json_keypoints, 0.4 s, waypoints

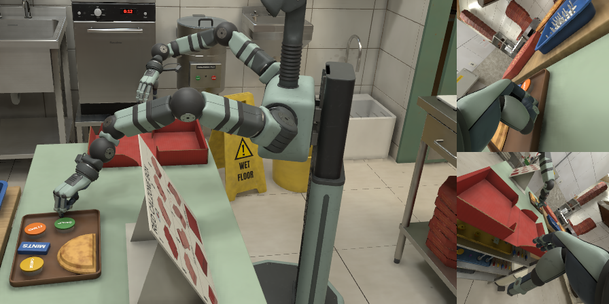R 568 -184 956, 4 20 -98, 15 97 20, 81, tips 12 -11 103, 18 89 104, 3 89 105, -11 90 102. L 617 503 875, 12 21 -97, -47 -85 -24, 0, tips 18 -37 67, 15 -41 105, 5 -37 63, -9 -34 56. Base. Camera 42 1640 1674, 11 -89 -44, -99 -14 5
{"right": {"points": [563.7, -208.4, 1073.5, 561.1, -232.9, 945.8, 575.7, -135.6, 966.4], "thumb": [12.5, -10.6, 102.9], "index": [18.0, 89.3, 104.2], "middle": [3.1, 89.4, 105.3], "ring": [-10.7, 90.3, 102.3]}, "left": {"points": [601.6, 477.7, 991.9, 611.9, 494.1, 873.0, 621.3, 511.0, 877.8], "thumb": [17.8, -37.1, 67.4], "index": [14.7, -40.9, 104.9], "middle": [4.8, -36.5, 63.0], "ring": [-8.6, -34.3, 55.8]}, "base": [0.0, 0.0, 0.000]}

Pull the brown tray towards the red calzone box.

{"right": {"points": [563.7, -208.9, 1073.5, 561.0, -233.3, 945.7, 575.6, -135.9, 966.4], "thumb": [12.5, -9.8, 103.4], "index": [17.9, 89.1, 104.4], "middle": [3.2, 89.4, 105.2], "ring": [-10.6, 89.4, 102.3]}, "left": {"points": [601.0, 408.0, 992.8, 612.7, 423.3, 873.9, 623.7, 439.3, 878.7], "thumb": [17.6, -37.0, 67.9], "index": [14.8, -39.8, 104.7], "middle": [4.8, -36.5, 62.9], "ring": [-8.6, -34.3, 55.7]}, "base": [0.0, 0.0, -0.001]}
